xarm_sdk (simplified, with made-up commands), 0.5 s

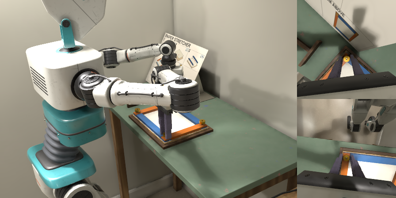R 323 -237 49, 0 0 -100, 13 99 0, 33. L 531 1 50, 0 0 -100, 69 -72 0, 33. Base. Camera -365 -1206 771, 49 76 -43, 82 -56 -7
right.set_servo_cartesian([322.8, -237.4, 48.9, 179.9, 0.1, 172.3])
right.set_gripper_position(216)
left.set_servo_cartesian([530.8, 1.0, 49.8, 179.9, -0.1, 43.7])
left.set_gripper_position(221)
base.move(0.0, 0.0, 0.0)

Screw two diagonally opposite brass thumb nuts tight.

right.set_servo_cartesian([322.8, -237.7, 48.9, 180.3, 0.0, 226.3])
right.set_gripper_position(117)
left.set_servo_cartesian([530.6, 0.8, 49.9, 180.0, 0.0, 98.1])
left.set_gripper_position(115)
base.move(-0.2, 0.0, 0.0)
